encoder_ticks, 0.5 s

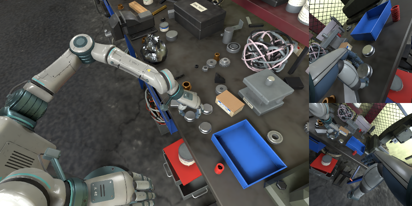R joints 144 34 64 111 87 67 -149, 489 0 241, 0 0 -100, 91 41 0, 93, tips 15 -10 122, 21 103 119, 4 105 123, -13 105 119, -28 101 98. L joints 112 65 55 90 -86 -48 43, 631 356 20, 0 -1 -100, -100 0 0, 43, tips 15 -16 122, 24 -75 123, 6 -72 123, -8 -29 71, -17 -31 62. Torso joints 736. Camera 628 -43 683, -21 55 -81, 98 16 -14
3681,2439,2771,3312,3034,2809,356,93,15,-10,122,21,103,119,4,105,123,-13,105,119,-28,101,98,3324,2790,2670,3068,1071,1505,2538,43,15,-16,122,24,-75,123,6,-72,123,-8,-29,71,-17,-31,62,736

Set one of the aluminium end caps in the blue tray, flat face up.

3679,2439,2770,3310,3034,2808,354,93,15,-10,122,21,103,119,4,105,123,-13,105,119,-28,101,98,3389,2760,2687,3061,1093,1471,2554,28,15,-23,121,23,-72,122,6,-68,122,-8,-29,68,-17,-31,62,736
